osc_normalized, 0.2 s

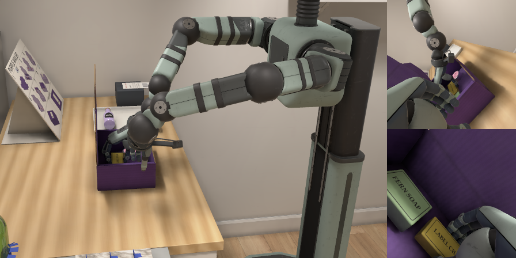R 614 -47 818, 10 0 -100, 100 -2 10, 32, tips 12 14 105, 18 58 105, 3 59 106, -10 59 102. L 558 193 928, 0 -21 -98, 0 98 -21, 26, tips 12 -20 104, 17 -59 105, 4 -58 105, -10 -59 102. Base. Camera 691 1383 1530, -20 -90 -39, -98 20 3

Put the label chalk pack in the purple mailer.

[0.000, 0.000, 0.000, 0.000, 0.000, 0.000, 0.56, -0.011, -0.086, 0.014, 0.001, 0.038, 0.010, -0.001, 0.017, 0.007, 0.003, 0.008, 0.001, 0.000, 0.000, 0.000, 0.000, 0.000, 0.000, 0.34, 0.000, 0.000, 0.000, 0.000, 0.000, 0.000, 0.000, 0.000, 0.000, 0.000, 0.000, 0.000, 0.000, 0.000, 0.000]
